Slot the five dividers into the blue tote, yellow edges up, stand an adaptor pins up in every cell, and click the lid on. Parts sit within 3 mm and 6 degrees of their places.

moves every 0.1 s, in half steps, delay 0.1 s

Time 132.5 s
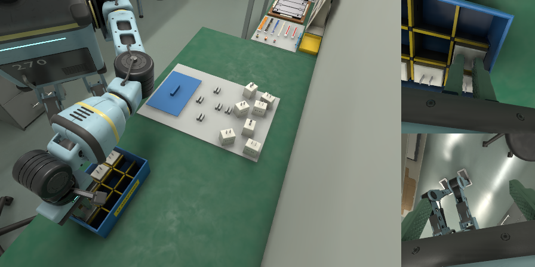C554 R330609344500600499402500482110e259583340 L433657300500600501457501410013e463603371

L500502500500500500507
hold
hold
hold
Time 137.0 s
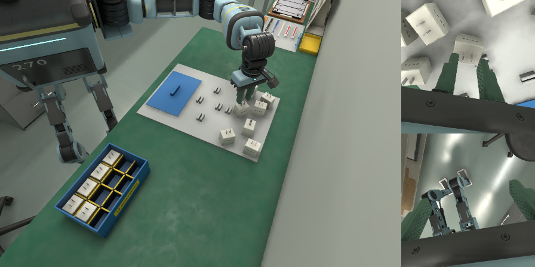C554 R330609344500600499402500482110e259583340 L545653399500600501411501454027e514600469

L499518499
hold
L500500500
L500498500500500500473
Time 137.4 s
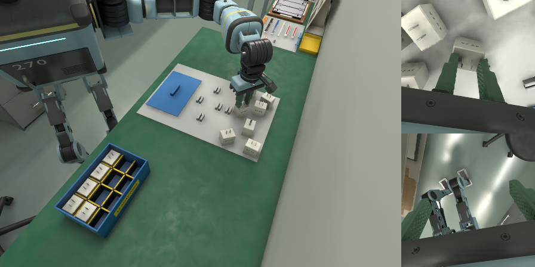C554 R330609344500600499402500482110e259583340 L545657399501600501411501454027e514601469

hold
L500500500
hold
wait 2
L500478500
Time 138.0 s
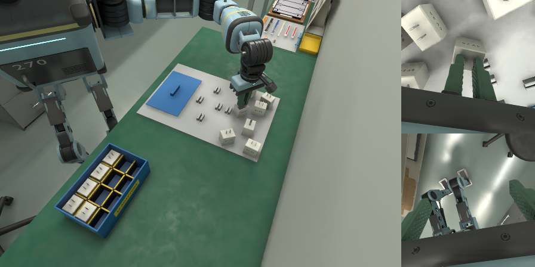C554 R330609344500600499402500482110e259583340 L545657399501600500411501454013e514601469

L500454500
L500428500
L496412498e503482492
L479410484500498500500e505482482
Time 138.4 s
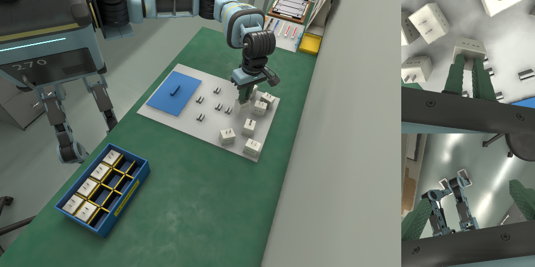C554 R330609344500600499402500482110e259583340 L546648399501600500411501454013e514600469

L457426467500494500500e508486470
L437456449501490501500e508492462
L424478438501486501500e509494455
L418494435500486500500e507496452
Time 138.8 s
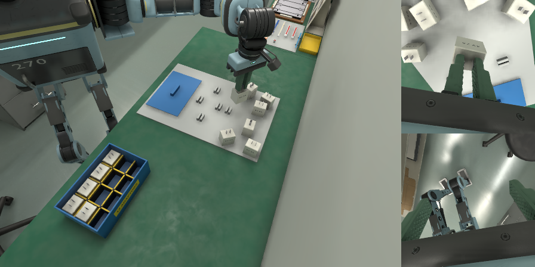C554 R330609344500600499402500482110e259583340 L537632392500600500413501450013e516596464

L417500433500486500500
L418504435499486501500
L417506433499484501500
L419504433500484500500
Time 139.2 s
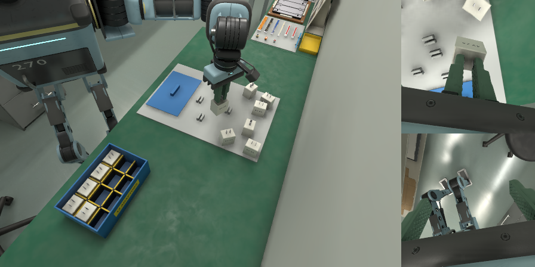C554 R330609344500600499402500482110e259583340 L519632378501600501419501441013e517596452

L417504433501486501500
L418506435500486500500e492496425
L417506433500486500500e488494423
L418504435499486501500e482492420
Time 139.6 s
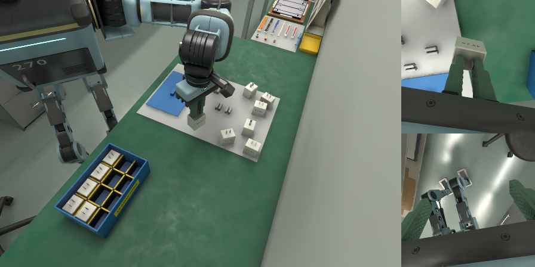C554 R330609344500600499402500482110e259583339 L501633363501600501427501432013e516596436

L417502433499486501500
L419504433500486500500
L418506435500486500500
L417504433499486501500
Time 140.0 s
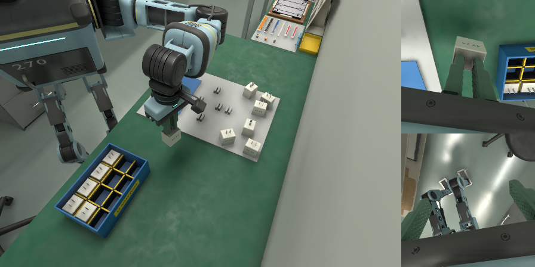C554 R330609344500600499402500482110e259583340 L483634349500600501434501425013e511595418

L417504433499486501500
L418504435500486500500
L418504435500484500500
L417504433499484499500
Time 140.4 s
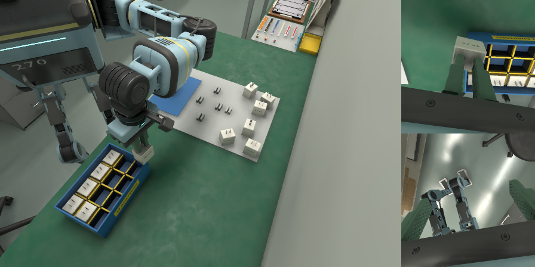C554 R330609344500600499402500482110e259583340 L465635334500600501443501418013e501595400

L417504433499486499500e431492428
L422504436500488500500e432488441
L428504442499488501500
L444502456499490501500
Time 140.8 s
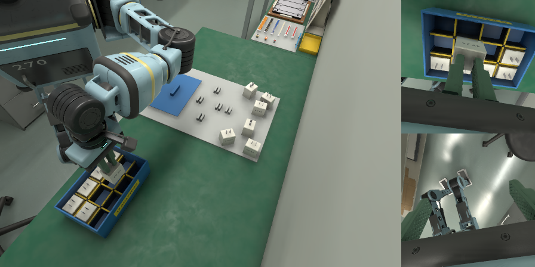C554 R330609344500600499402500482110e259583340 L447636320500600501452501412013e486593385

L462504469500494500500
L482500484
hold
L500498500
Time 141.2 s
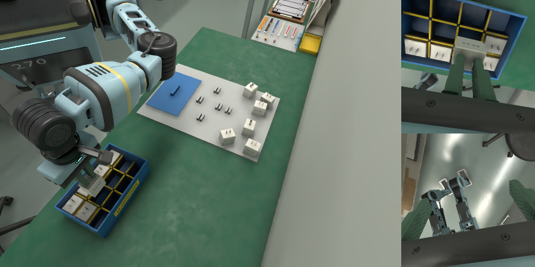C554 R330609344500600499402500482110e259583340 L438636313500600501457501410013e477593378

hold
L500502500499498501500
L500518500497498500500
L501534499496498498500
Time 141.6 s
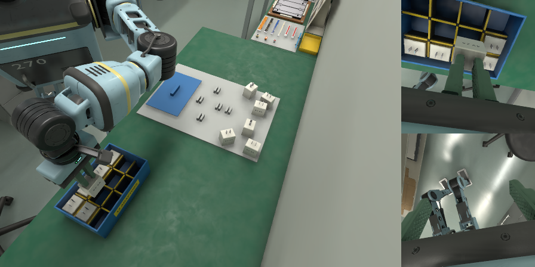C554 R330609344500600499402500482110e259583340 L438636312500600500457500410013e477593378

L501544499
L501548499
L500550500
L500546500
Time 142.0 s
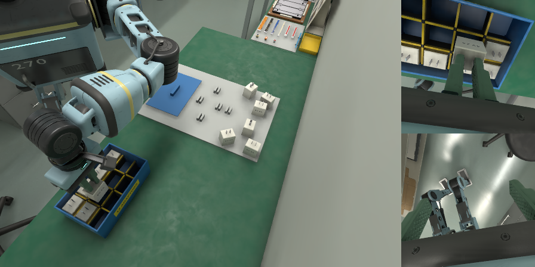C554 R330609344500600499402500482110e259583340 L438645312500600499458499409013e478597379

L500544500
L500540500
L500530500
L500518500
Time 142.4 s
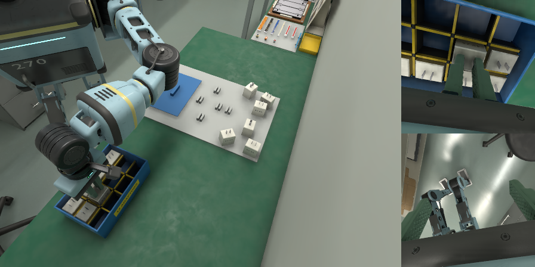C554 R330609344500600499402500482110e259583340 L438655312500600499458499409013e478603379

hold
L500502500
L500502500
hold
L500502500500500500510
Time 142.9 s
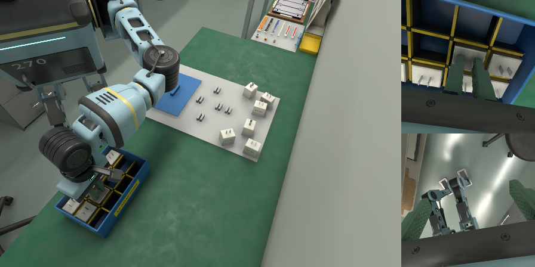C554 R330609344500600499402500482110e259583340 L438657312500600499458499409013e478604379

L500502500500500500507
hold
hold
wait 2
L500478500
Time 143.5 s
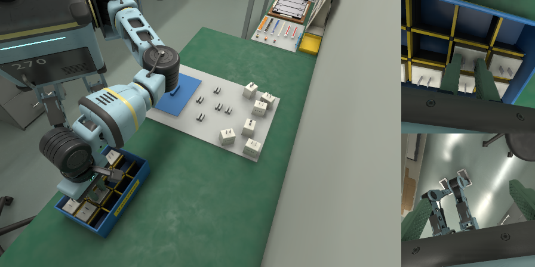C554 R330609344500600499402500482110e259583340 L438658312500600499458499409020e478604379

L501456501
L507432504500502500500
L518420510500506500507
L543434528500512500500
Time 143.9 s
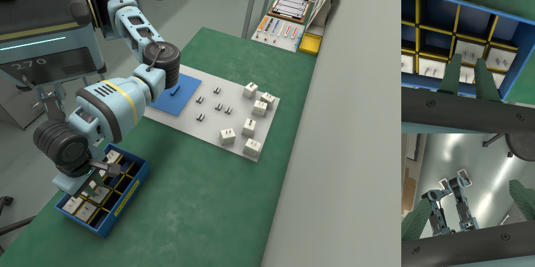C554 R330609344500600499402500482110e259583340 L439649313500600499458499409020e479600379

L570460544500518500500
L587482553500522500500
L591496554501524499500
L588504554503526500500
